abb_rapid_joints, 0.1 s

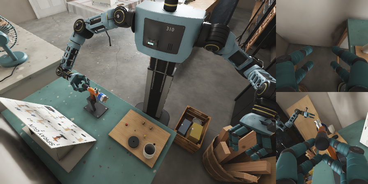R joints 23 72 -66 67 1 89 164, 375 -337 984, 19 98 0, 86 -16 -48, 21, tips 18 -19 130, 19 19 131, -19 6 126, -19 -6 126. L joints -36 51 46 127 -115 65 -88, 442 440 1091, 70 -6 -71, -9 -100 0, 39, tips 19 28 131, 19 -27 131, -19 -27 131, -19 27 131. Torso joints 802. Base. Camera 741 143 1559, -61 -24 -75, -41 91 4
T_ROB_R: MoveAbsJ [23.5,72.1,-66.3,66.5,0.7,89.4,164.0], vmax, fine, tool0;
T_ROB_R: g_MoveTo 21.3;
T_ROB_R: Set_thumb [18.4,-18.8,130.4];
T_ROB_R: Set_index [18.6,18.8,130.8];
T_ROB_R: Set_middle [-18.6,6.1,126.4];
T_ROB_R: Set_ring [-18.6,-6.1,126.3];
T_ROB_L: MoveAbsJ [-35.7,51.4,45.9,127.3,-115.3,65.3,-87.7], vmax, fine, tool0;
T_ROB_L: g_MoveTo 38.9;
T_ROB_L: Set_thumb [18.6,27.7,131.0];
T_ROB_L: Set_index [18.6,-27.5,131.0];
T_ROB_L: Set_middle [-18.6,-27.3,131.0];
T_ROB_L: Set_ring [-18.6,27.1,130.8];
Set_torso [802.1];
Set_base [0.0,0.0,0.0];

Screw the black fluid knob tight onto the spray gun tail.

T_ROB_R: MoveAbsJ [23.9,71.8,-66.3,65.9,0.1,89.9,164.6], vmax, fine, tool0;
T_ROB_R: g_MoveTo 6.7;
T_ROB_R: Set_thumb [18.5,-6.4,126.2];
T_ROB_R: Set_index [18.6,-0.2,123.4];
T_ROB_R: Set_middle [-18.6,0.5,123.9];
T_ROB_R: Set_ring [-18.6,-0.5,123.8];
T_ROB_L: MoveAbsJ [-35.6,51.5,45.8,127.3,-115.3,65.3,-87.7], vmax, fine, tool0;
T_ROB_L: g_MoveTo 38.7;
T_ROB_L: Set_index [18.6,-28.0,131.2];
T_ROB_L: Set_middle [-18.6,-27.1,131.0];
T_ROB_L: Set_ring [-18.6,27.3,130.8];
Set_base [0.1,0.1,0.0];
